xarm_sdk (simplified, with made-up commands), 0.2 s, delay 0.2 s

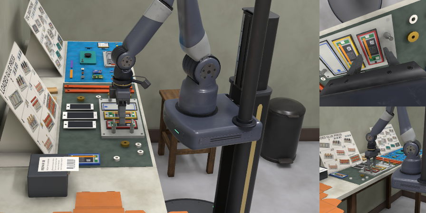R 364 9 52, -1 0 -100, 24 97 0, 60. Base. Camera 894 1560 900, -36 -82 -44, -93 37 7
arm.set_servo_cartesian([364.4, 9.0, 51.6, -179.9, -0.4, 166.1])
arm.set_gripper_position(467)
base.move(0.0, 0.0, 0.0)

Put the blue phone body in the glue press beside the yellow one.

arm.set_servo_cartesian([399.1, 38.9, 94.3, -179.8, -0.5, 166.1])
arm.set_gripper_position(560)
